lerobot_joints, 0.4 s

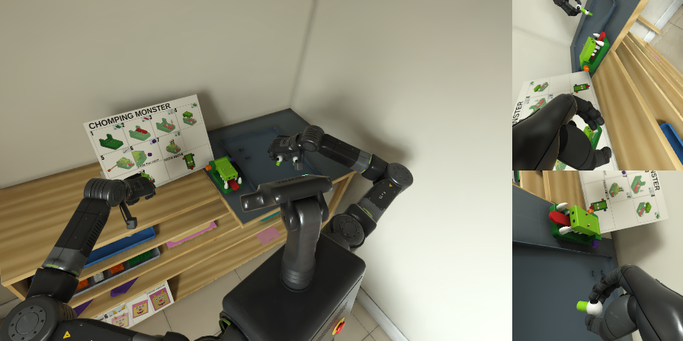R joints 110 92 -87 120 74 -64 -7, 464 -445 912, 19 -38 -90, 88 48 -2, 21, tips 15 27 124, 24 62 125, 6 63 125, -10 43 56, -22 42 51. L joints 99 38 -79 89 94 -55 -49, 618 82 903, 47 0 -88, -1 100 0, 34, tips 15 -22 124, 23 -71 125, 6 -72 125, -10 -40 66, -22 -39 59. Torso joints 166. Base. Camera -25 289 1663, 46 -56 -69, -69 -71 12
{"right_j1.pos": 110.5, "right_j2.pos": 92.3, "right_j3.pos": -86.9, "right_j4.pos": 119.6, "right_j5.pos": 74.1, "right_j6.pos": -64.2, "right_j7.pos": -6.6, "right_grip.pos": 22, "right_thumb_x.pos": 15.0, "right_thumb_y.pos": 26.5, "right_thumb_z.pos": 124.0, "right_index_x.pos": 24.0, "right_index_y.pos": 61.5, "right_index_z.pos": 125.2, "right_middle_x.pos": 6.5, "right_middle_y.pos": 62.9, "right_middle_z.pos": 125.3, "right_ring_x.pos": -10.4, "right_ring_y.pos": 43.0, "right_ring_z.pos": 56.1, "right_little_x.pos": -22.1, "right_little_y.pos": 42.0, "right_little_z.pos": 51.0, "left_j1.pos": 99.2, "left_j2.pos": 37.7, "left_j3.pos": -79.2, "left_j4.pos": 89.3, "left_j5.pos": 93.9, "left_j6.pos": -54.6, "left_j7.pos": -48.8, "left_grip.pos": 35, "left_thumb_x.pos": 15.1, "left_thumb_y.pos": -22.4, "left_thumb_z.pos": 124.5, "left_index_x.pos": 23.4, "left_index_y.pos": -71.1, "left_index_z.pos": 125.5, "left_middle_x.pos": 6.3, "left_middle_y.pos": -71.6, "left_middle_z.pos": 125.5, "left_ring_x.pos": -10.2, "left_ring_y.pos": -40.0, "left_ring_z.pos": 66.3, "left_little_x.pos": -21.8, "left_little_y.pos": -38.6, "left_little_z.pos": 59.4, "t1.pos": 166.4, "forward.pos": 0.0, "left.pos": 0.0, "turn_left.pos": 0.0}

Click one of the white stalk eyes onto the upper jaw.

{"right_j1.pos": 114.1, "right_j2.pos": 80.2, "right_j3.pos": -90.8, "right_j4.pos": 105.6, "right_j5.pos": 103.7, "right_j6.pos": -59.6, "right_j7.pos": -50.5, "right_grip.pos": 6, "right_thumb_x.pos": 16.0, "right_thumb_y.pos": 34.7, "right_thumb_z.pos": 122.1, "right_index_x.pos": 23.1, "right_index_y.pos": 56.9, "right_index_z.pos": 123.8, "right_middle_x.pos": 6.3, "right_middle_y.pos": 60.0, "right_middle_z.pos": 124.3, "right_ring_x.pos": -10.3, "right_ring_y.pos": 43.5, "right_ring_z.pos": 55.7, "right_little_x.pos": -21.7, "right_little_y.pos": 42.0, "right_little_z.pos": 50.9, "left_j1.pos": 98.9, "left_j2.pos": 37.6, "left_j3.pos": -79.2, "left_j4.pos": 89.1, "left_j5.pos": 93.9, "left_j6.pos": -54.4, "left_j7.pos": -49.0, "left_grip.pos": 36, "left_thumb_x.pos": 14.5, "left_thumb_y.pos": -22.6, "left_thumb_z.pos": 124.5, "left_index_x.pos": 23.4, "left_index_y.pos": -71.1, "left_index_z.pos": 125.5, "left_middle_x.pos": 6.3, "left_middle_y.pos": -71.8, "left_middle_z.pos": 125.5, "left_ring_x.pos": -10.3, "left_ring_y.pos": -40.0, "left_ring_z.pos": 66.4, "left_little_x.pos": -21.5, "left_little_y.pos": -38.6, "left_little_z.pos": 59.4, "t1.pos": 167.9, "forward.pos": 0.1, "left.pos": -0.1, "turn_left.pos": 0.0}
